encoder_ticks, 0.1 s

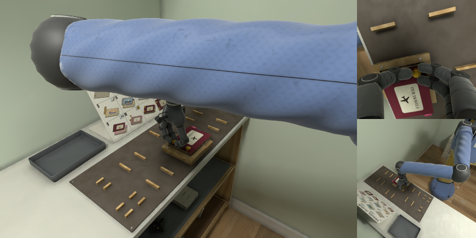R joints 89 3 106 97 74 -4 -154, 593 -705 43, 1 0 -100, 81 -59 0, 10, tips 0 -21 159, 15 12 161, -15 12 161. Torso joints 746. Base. Camera 358 16 633, 24 -81 -53, -96 -29 0
3059,2077,3257,3157,2891,2003,298,10,0,-21,159,15,12,161,-15,12,161,746,0,0,2048

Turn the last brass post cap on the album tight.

3058,2077,3257,3157,2891,2004,298,6,0,-19,158,15,11,160,-15,11,160,746,0,0,2048
